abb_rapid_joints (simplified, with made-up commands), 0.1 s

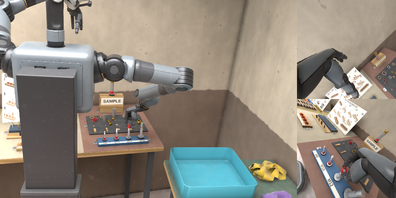R joints -7 86 -31 118 92 -27 -22, 403 -329 97, -12 12 -99, 78 63 -2, 5, tips 16 30 124, 25 59 125, 6 44 68, -13 41 60. L joints 108 43 -68 72 -101 87 -128, 609 -21 575, 0 0 -100, -100 0 0, 96, tips 17 13 122, 29 -106 123, 6 -107 125, -18 -107 121. Torso joints 844. Camera -1084 -203 875, 92 -13 -38, -11 -99 9
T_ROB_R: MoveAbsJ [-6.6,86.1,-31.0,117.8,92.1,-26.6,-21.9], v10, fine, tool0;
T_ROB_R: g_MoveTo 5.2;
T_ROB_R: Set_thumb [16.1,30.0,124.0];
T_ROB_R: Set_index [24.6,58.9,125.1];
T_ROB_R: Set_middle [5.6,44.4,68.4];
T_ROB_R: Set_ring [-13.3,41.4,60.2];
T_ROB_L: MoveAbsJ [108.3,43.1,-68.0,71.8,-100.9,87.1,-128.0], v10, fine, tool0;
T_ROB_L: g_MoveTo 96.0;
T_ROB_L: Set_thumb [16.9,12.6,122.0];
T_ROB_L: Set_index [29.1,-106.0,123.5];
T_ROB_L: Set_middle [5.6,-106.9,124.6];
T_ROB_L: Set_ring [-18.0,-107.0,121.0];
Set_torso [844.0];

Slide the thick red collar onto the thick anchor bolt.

T_ROB_R: MoveAbsJ [-4.7,82.1,-34.4,114.4,90.1,-26.3,-23.3], v200, fine, tool0;
T_ROB_R: g_MoveTo 0.0;
T_ROB_R: Set_thumb [17.5,35.6,122.6];
T_ROB_R: Set_index [23.6,52.6,123.2];
T_ROB_R: Set_ring [-13.2,41.3,60.5];
T_ROB_L: MoveAbsJ [108.3,43.1,-68.0,71.7,-100.9,87.1,-128.0], v10, fine, tool0;
